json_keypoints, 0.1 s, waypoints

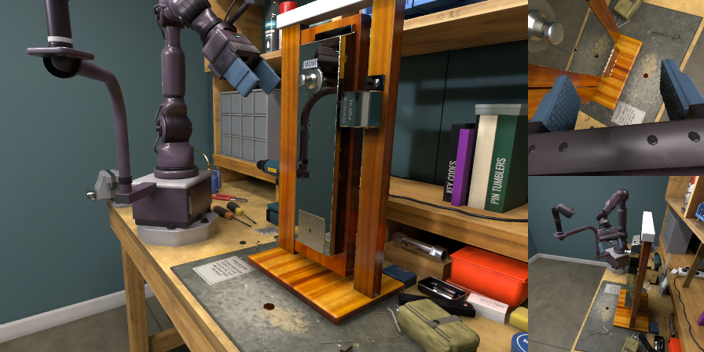R 310 -300 415, 69 -11 -71, -24 -97 -9, 85. Camera 428 -892 368, -18 96 -20, 98 18 1
{"arm": {"points": [226.8, -287.8, 500.3, 322.6, -249.7, 419.5, 297.6, -351.2, 410.1]}}

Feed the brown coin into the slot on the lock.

{"arm": {"points": [255.1, -310.6, 413.9, 337.3, -280.5, 317.5, 296.9, -372.6, 307.3]}}
